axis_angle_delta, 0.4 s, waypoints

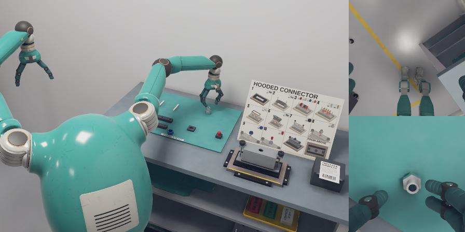R 319 -729 76, 0 0 -100, 15 99 0, 46, tips 0 -32 145, 12 31 147, -12 31 146. L 552 98 274, 0 0 -100, 0 -100 0, 126, tips 0 75 145, 12 -74 147, -12 -74 147. Base. Camera -999 208 1031, 73 -40 -55, -46 -89 4

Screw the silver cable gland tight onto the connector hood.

right position: 0.4 0.7 -4.5; rotation: -0.40 0.05 0.91 1.1; thumb: 0.0 0.0 0.0; index: 0.0 0.0 0.0; middle: 0.0 0.0 0.0
left position: 0.0 0.0 0.0
